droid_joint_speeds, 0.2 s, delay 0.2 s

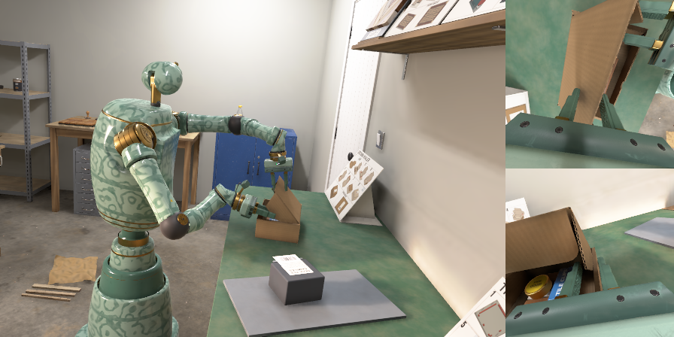R joints 43 27 -67 112 -4 -92 104, 564 -112 101, 97 -8 -21, -8 -100 1, 30. L joints 102 8 -93 68 117 -99 -4, 590 18 166, 18 -2 -98, -98 7 -18, 36. Torso joints 320. Base. Camera 492 -1550 632, -1 97 -24, 99 4 10

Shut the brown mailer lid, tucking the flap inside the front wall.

[-0.12, 0.03, 0.00, 0.23, -0.01, -0.19, 0.01, 0.72, 0.00, 0.00, 0.00, 0.01, 0.00, 0.00, 0.00, 0.68, 0.002, 0.000, 0.000, 0.00]
